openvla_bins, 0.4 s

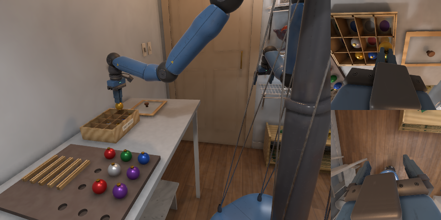R 667 -192 1373, 12 74 67, 99 -5 -12, 94. L -263 -54 1119, 0 91 42, 52 -36 78, 11. Base. Camera 477, -9 -92 -37

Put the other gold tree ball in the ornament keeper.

128 128 128 128 128 128 255 131 161 139 130 127 129 24 128 128 128
